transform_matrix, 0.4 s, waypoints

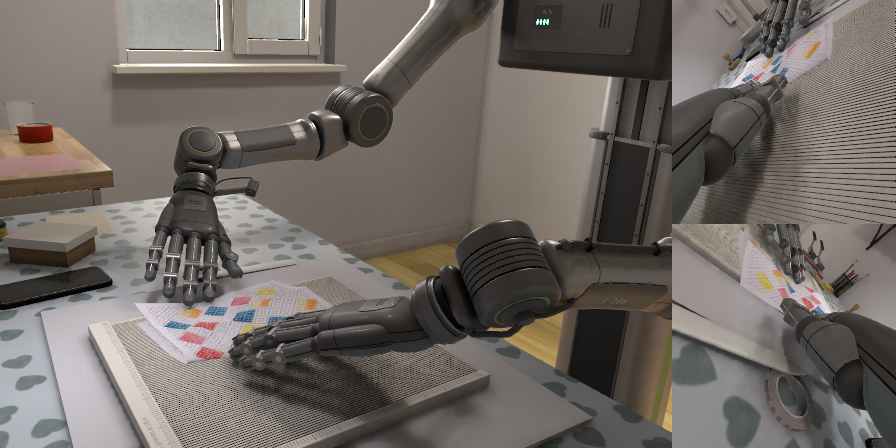R 761 -58 725, 20 20 -96, 18 95 24, 35, tips 66 124 88, 31 169 118, 5 183 121, -21 172 116, -47 146 101. L 675 267 722, 17 -14 -97, -63 75 -22, 36, tips 66 -124 89, 31 -171 115, 5 -185 119, -21 -172 115, -48 -147 101. Camera 928 766 1106, -41 -86 -30, -90 43 3
right matrix: -0.962 0.183 0.202 0.761 0.223 0.955 0.198 -0.058 -0.157 0.235 -0.959 0.725; gripper: 0.035; thumb: 0.066 0.124 0.088; index: 0.031 0.169 0.118; middle: 0.005 0.183 0.121; ring: -0.021 0.172 0.116; little: -0.047 0.146 0.101
left matrix: -0.759 -0.627 0.174 0.675 -0.649 0.748 -0.139 0.267 -0.043 -0.219 -0.975 0.722; gripper: 0.036; thumb: 0.066 -0.124 0.089; index: 0.031 -0.171 0.115; middle: 0.005 -0.185 0.119; ring: -0.021 -0.172 0.115; little: -0.048 -0.147 0.101

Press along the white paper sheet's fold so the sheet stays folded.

right matrix: -0.963 0.183 0.200 0.759 0.222 0.956 0.191 -0.045 -0.156 0.228 -0.961 0.721; index: 0.032 0.172 0.113; little: -0.047 0.147 0.100
left matrix: -0.759 -0.629 0.170 0.675 -0.650 0.748 -0.134 0.268 -0.043 -0.212 -0.976 0.716; gripper: 0.034; thumb: 0.066 -0.124 0.088; index: 0.032 -0.171 0.115; middle: 0.005 -0.181 0.123; ring: -0.021 -0.173 0.115; little: -0.047 -0.146 0.101
